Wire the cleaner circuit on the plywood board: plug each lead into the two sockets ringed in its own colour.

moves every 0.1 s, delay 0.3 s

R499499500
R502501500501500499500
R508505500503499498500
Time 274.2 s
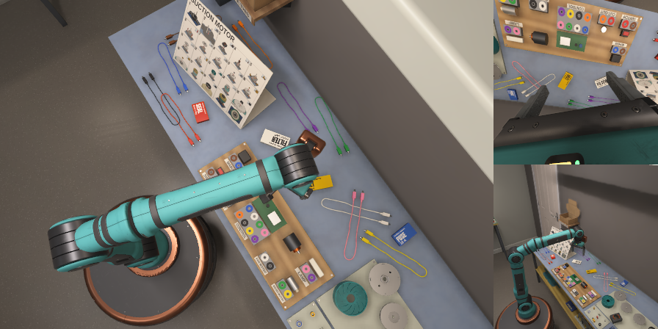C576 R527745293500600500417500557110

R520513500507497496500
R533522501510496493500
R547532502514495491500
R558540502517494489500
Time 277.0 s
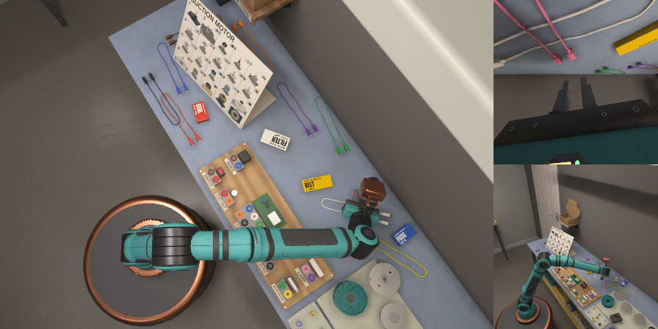C576 R599805296524563574405500532019

R498501499500498499500
R498505499500496499500
R497511499500493500500
R497515500500490500500
R497518500500488500500
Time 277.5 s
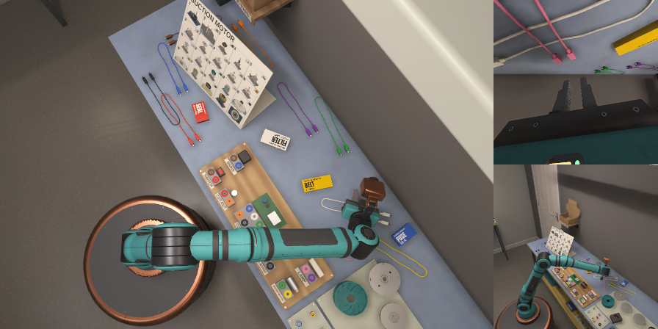C576 R599805296524563574405500531019

R498519500501488500500
R498518499
R498518499500496500500
R498515499
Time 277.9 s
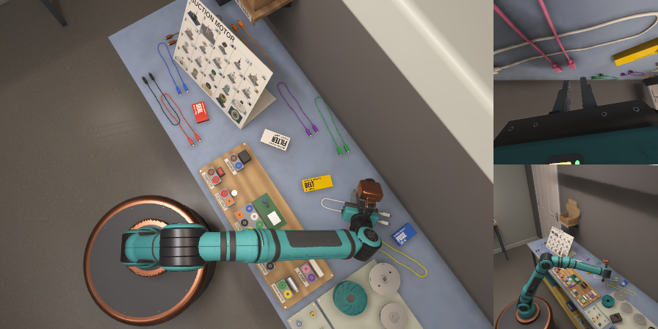C576 R599811296516563576402500520019

R498512500
R499508500
R499504500
R499501500
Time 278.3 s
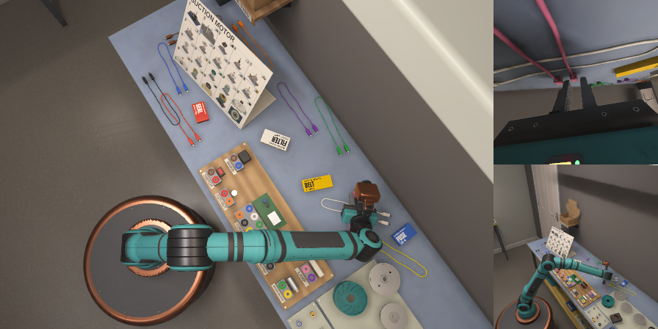C576 R598817296511563577401500514019

hold
R499499500500500500481
hold
hold
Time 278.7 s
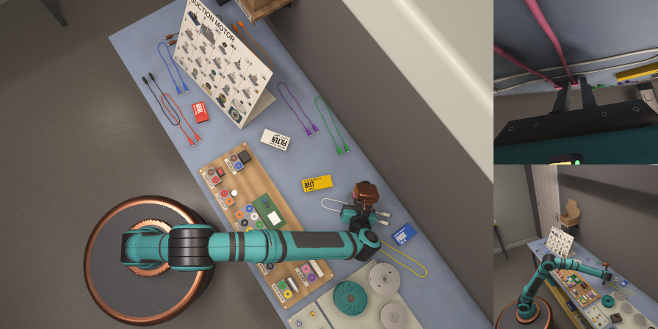C576 R598819296511563577401500515019

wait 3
R498491499
R498482498499502500500
R495466493497507501500
R491453486495513501500
R485444476491523502500
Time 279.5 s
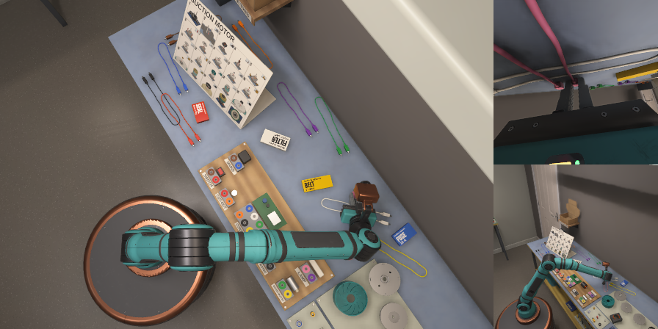C576 R598819296511563577401500515011

R480442469488531504500
R477445464486537506500
R476451463485540508500
R477458464486541510500
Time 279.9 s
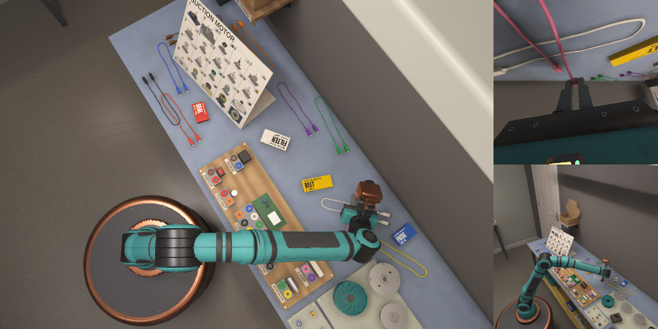C576 R596806292520567572404499527011

R478464467487542511500
R479469470489542513500
R479473471490543514500
R479477473492545516500
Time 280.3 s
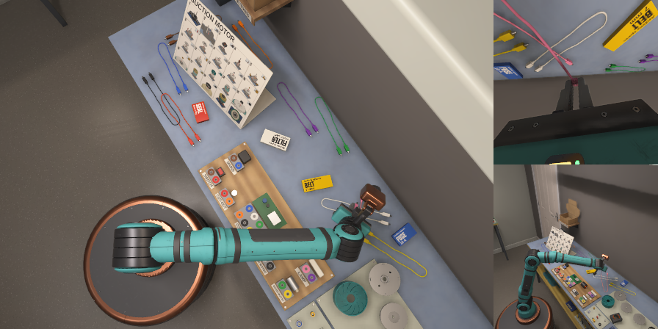C576 R589789280539579546425499566011

R479481474494546517500
R479484474496548519500
R480488475499549520500
R480491477502550520500
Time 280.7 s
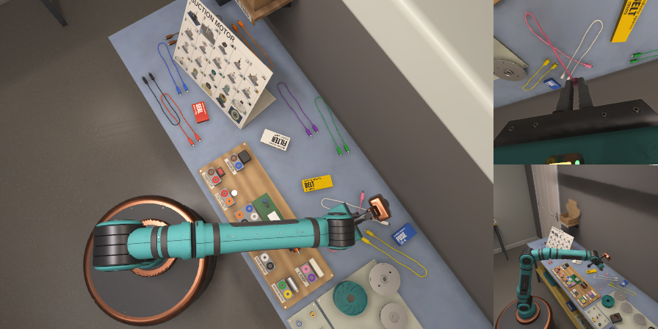C576 R582780271541590517465499594011

R480493478505551520500
R480495480508551519500
R480497481510551518500
R481498482513551516500
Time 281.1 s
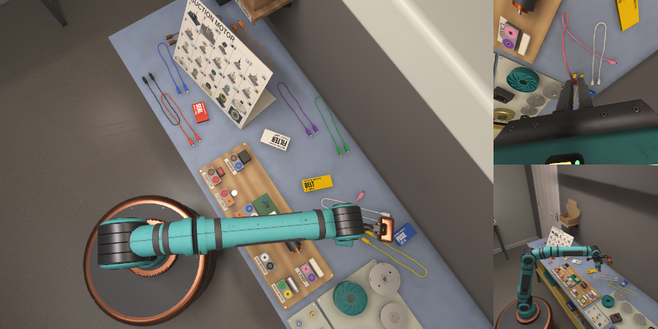C576 R576776262524597497521498598011

R482499482515552514500
R482499483518552512500
R481500483519552509500
R480501481520552505500
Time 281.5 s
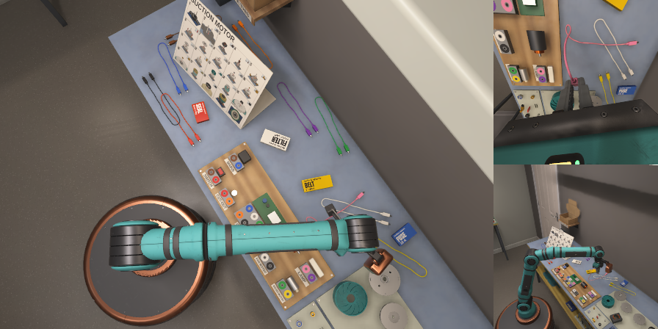C576 R570775256502600500572498569011

R480502479520552502500
R479504475520551498500
R477506472519550496500
R476512468517549493500
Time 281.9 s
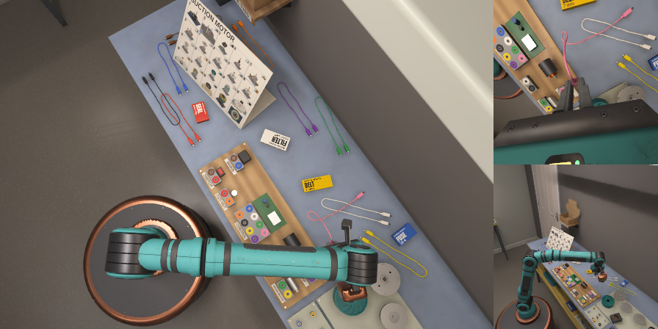C576 R564775250497597523599499514011

R476520466515546492500
R478535469511539492500
R482547473508531492500
R488554482505521495500
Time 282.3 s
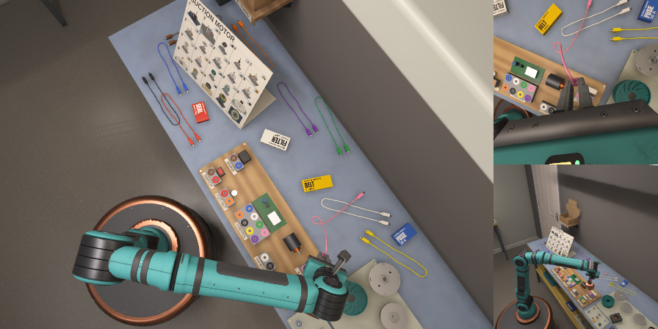C576 R557778241520589540590500456011

R492551489502512497500
R496541495501506499500
R497529497
R498516499
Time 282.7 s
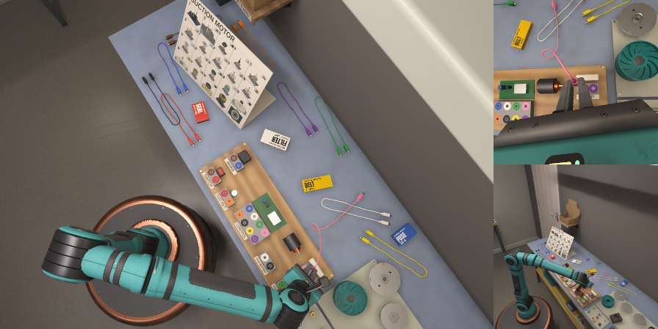C576 R551792232544582538565500424011

hold
hold
hold
hold
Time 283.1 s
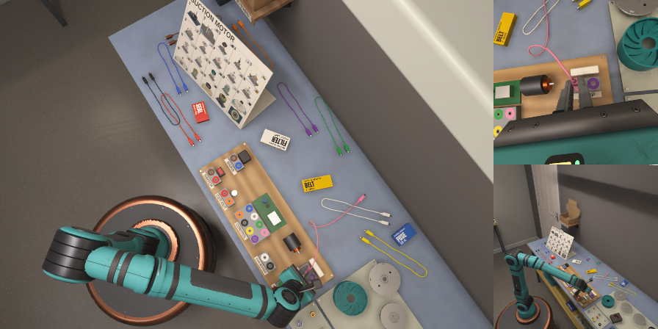C576 R550804230546581536561501421011

R499502499
R499506498
R499509498
R499508499
R499506500
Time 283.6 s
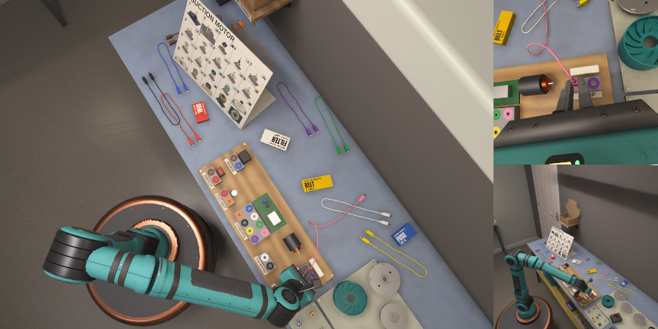C576 R550805230546581536561500421011

R499505500
R499506500
R498507500
R498509500
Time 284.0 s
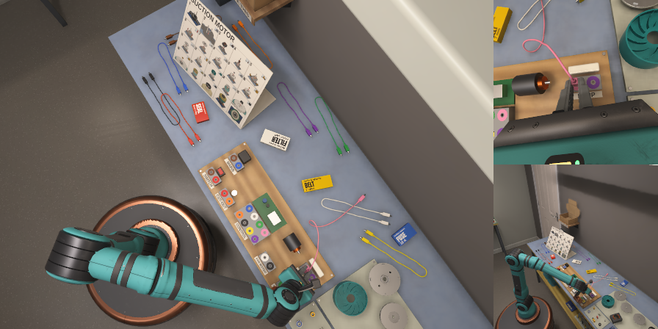C576 R550808230546581536561501421011

R499511500
R499511500
R499511500499500501500
hold
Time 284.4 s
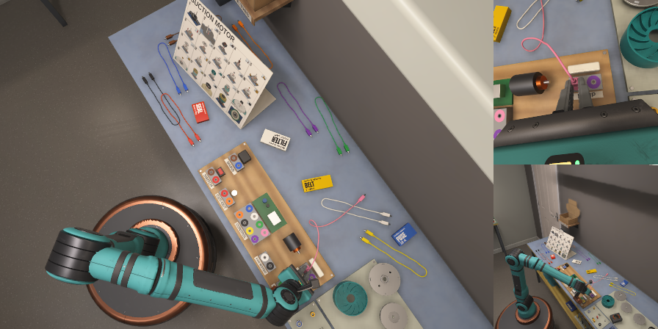C576 R550809230547580537561500421011

hold
hold
R499502500500500501500
R498497500500500500500
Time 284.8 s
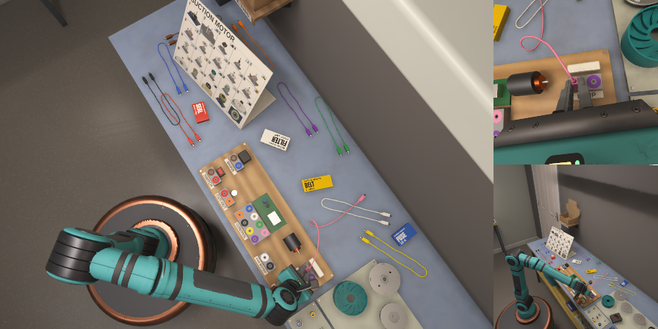C576 R550810230548580537561500421011

R498496500
hold
hold
R498496500500500500513
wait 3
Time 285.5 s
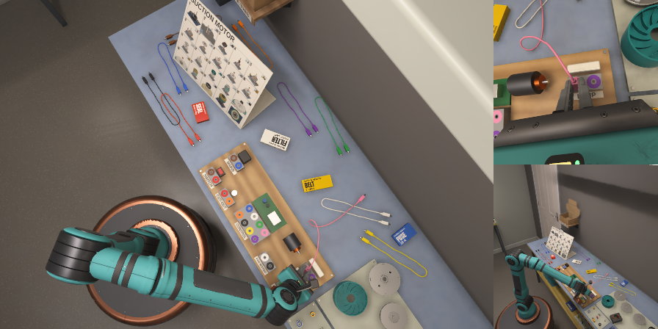C576 R550810230548580537561500421011

R497495498
R494488496500499500500
R490476493499497501500
R486462491498492502500
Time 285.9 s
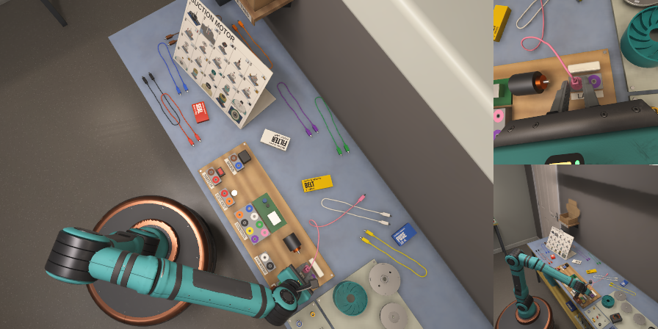C576 R550810230547580537561500421024

R489455495495484505500
R496455502492475508500
R508463512487465510500
R519472521483457511500
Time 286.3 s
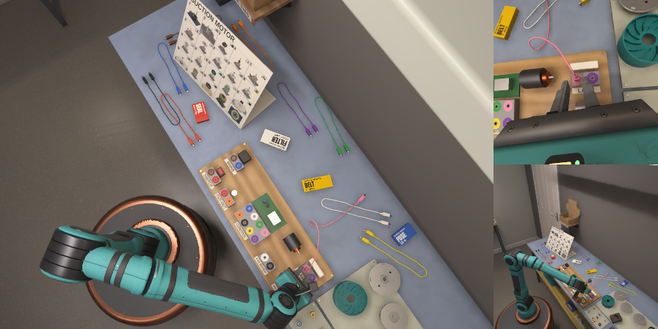C576 R547801228544581538565500424024

R526479528479451510500
R531486533477448508500
R534492535476447504500
R536496537476446500500
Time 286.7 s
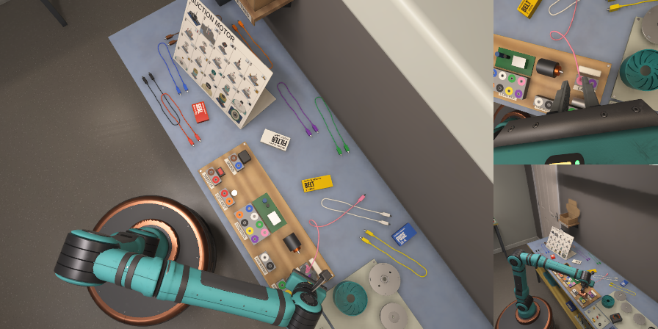C576 R550789232519591537590499456024

R537500538476447496500
R537502539477447492500
R537503539478447488500
R538504540480447485500
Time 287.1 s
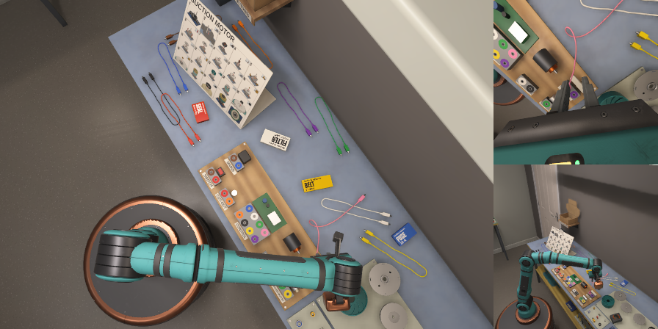C576 R562787244498599514598499517024

R539505540482447481500
R539506541486447478500
R538507541490448476500
R537507542493449475500
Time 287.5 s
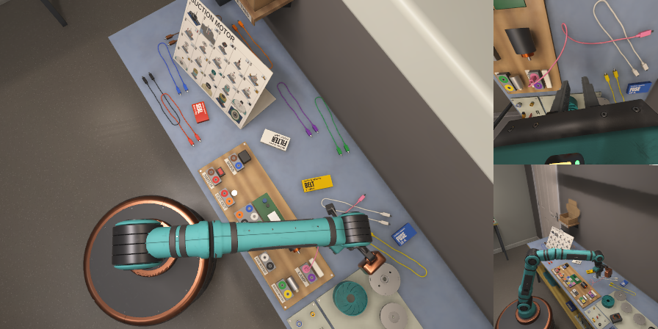C576 R575788257510599490569500572024

R535508540497452475500
R533509538500455476500
R529509533503459478500
R526508529505464481500
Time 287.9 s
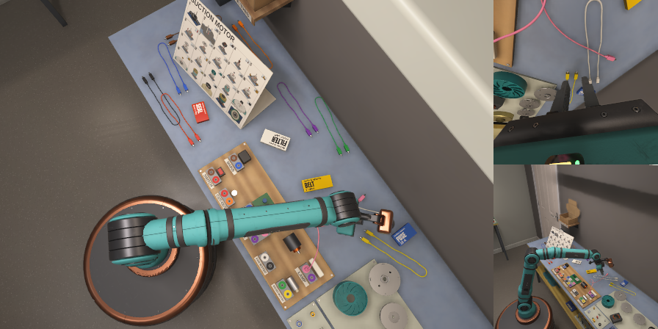C576 R588791271541591493515500599024

R523508526507468483500
R521509524508470485500
R519511522508472486500
R516515519508476488500
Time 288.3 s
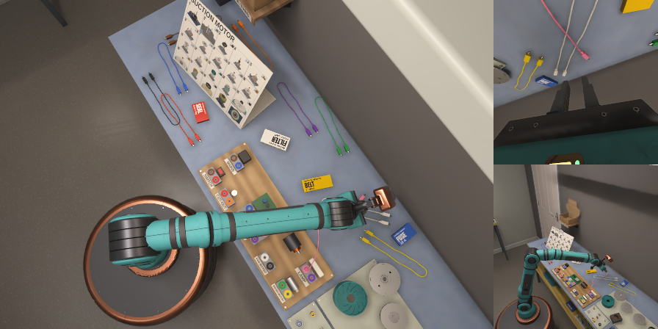C576 R598795283558579520467501595024

R513517515508481491500
R509518509506487494500
R505515504
R501509502502497498500
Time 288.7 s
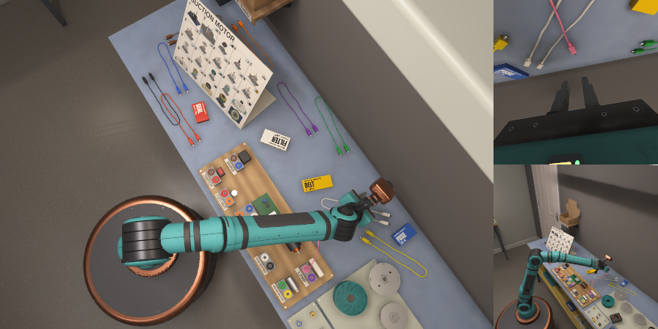C576 R604800291559568544439501580024

R499504500
hold
hold
hold
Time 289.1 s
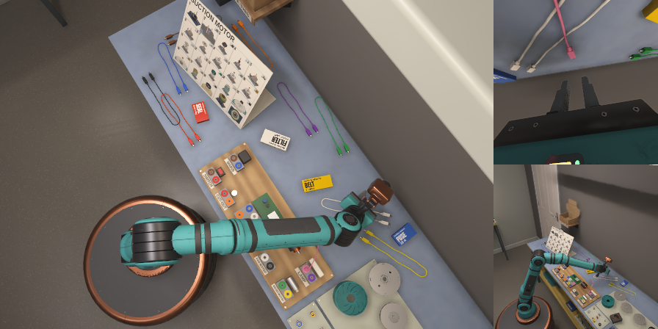C576 R606805293557563552433500574024

R498507500500499500500
R497517500500498500500
R497527501500497500500
R497530501
R497526500500498500500
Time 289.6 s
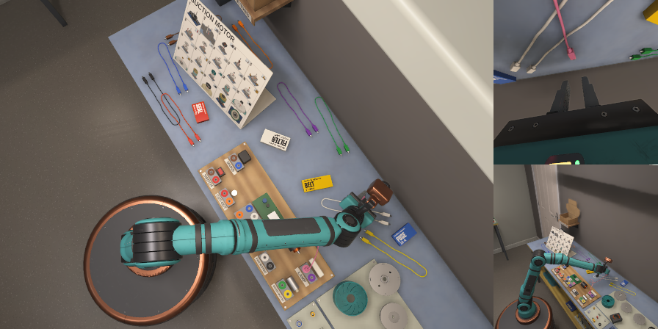C576 R606805293557563553432500574024

R497520500
R498512499
R499507500
hold
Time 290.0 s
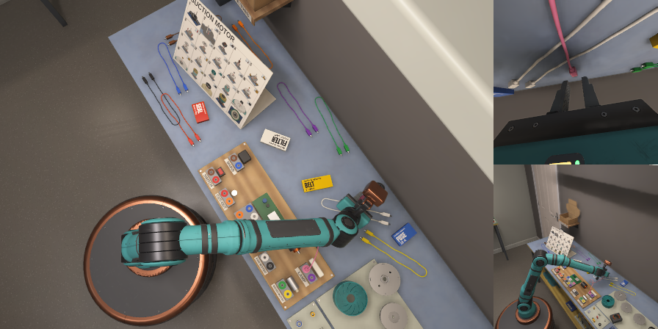C576 R606815293556563554430500572024

hold
hold
R499499500500500500476
hold
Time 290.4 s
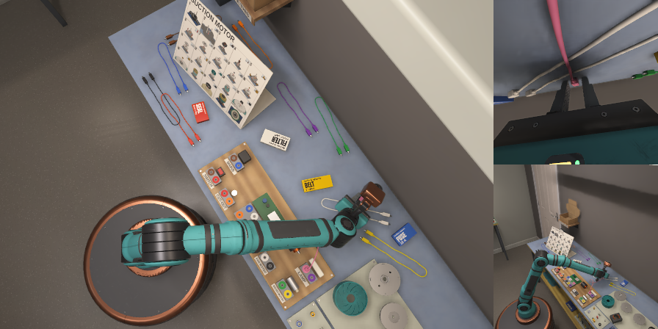C576 R606819293555563554430500571024

hold
hold
hold
hold
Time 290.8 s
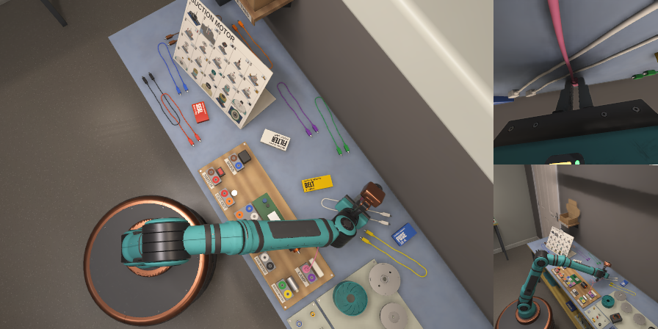C576 R606819293555563554430500571011

R498492500
R497483499500499500500
R493468498498496502500
R488456496496491504500
R479448495491483507500
R470445492487475510500
R461448489482469511500
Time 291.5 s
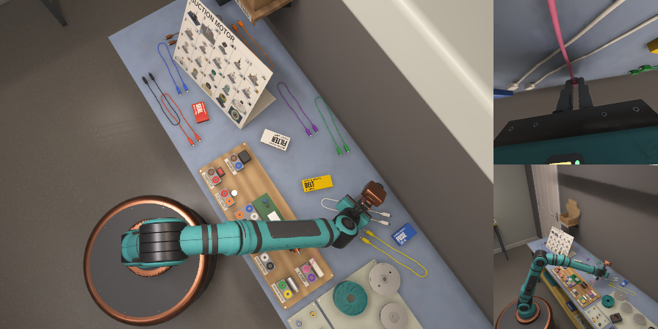C576 R605813293553564555428500570011

R456453486479465511500
R453458485477463510500
R451461485475461508500
R449466485473460506500
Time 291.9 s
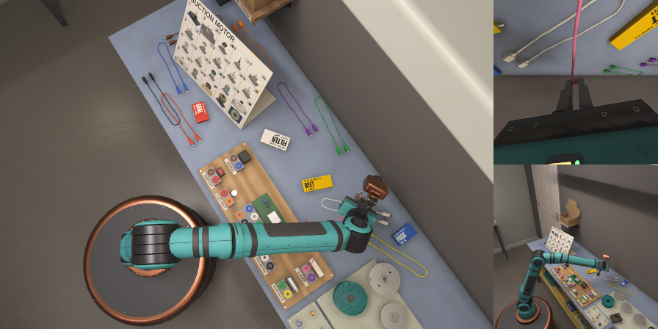C576 R595796290531577556412501547011

R447469484472459502500
R445474483472459499500
R444478483472459496500
R443483482473460492500
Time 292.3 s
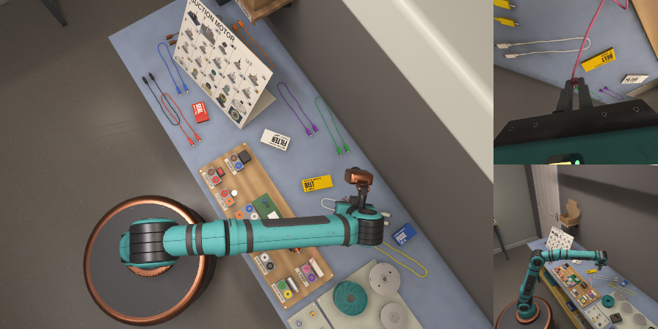C576 R579784285503593537400501504011

R443487482474460489500
R443490481477460486500
R444494480479461485500
R445498480481463483500
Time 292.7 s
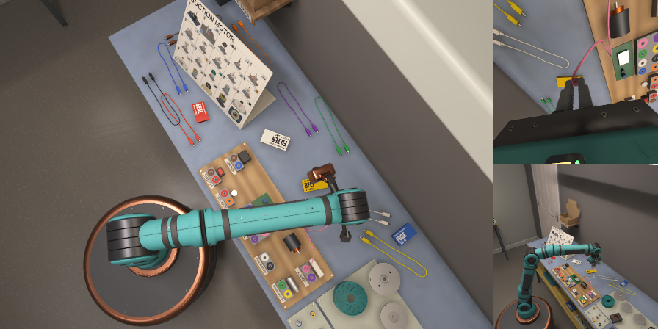C576 R561777279499600506409501458011

R445501480483464481500
R445505481486465480500
R446509480489466480500
R448517481492468480500
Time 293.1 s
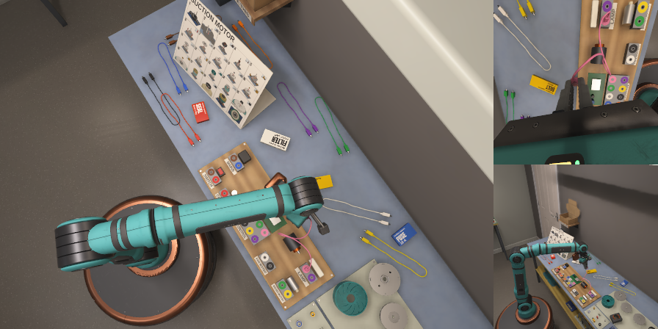C576 R543776272519597485437501422011

R451525481494471481500
R459537484496476483500
R468546487498481487500
R479550493499488492500
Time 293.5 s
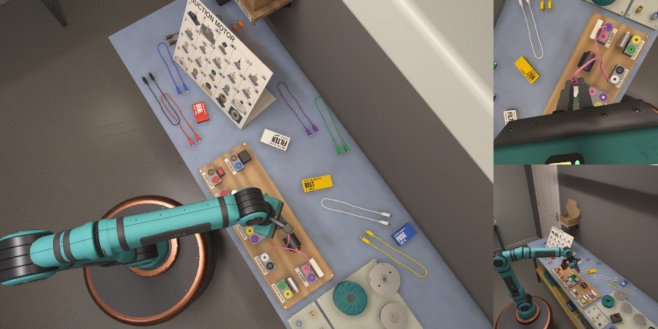C576 R525780266548587487473500404011

R488547495500493496500
R493537498500497498500
R497526498
R498514499
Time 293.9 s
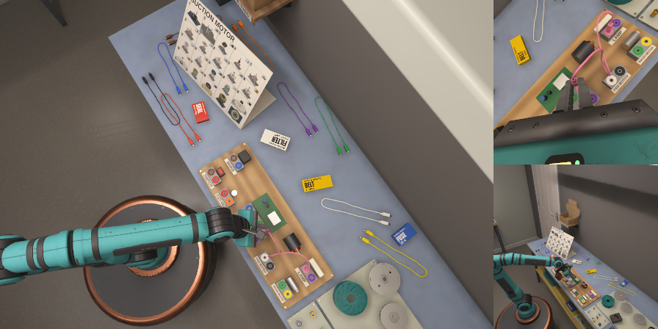C576 R515795262562578496494500400011

hold
hold
hold
hold
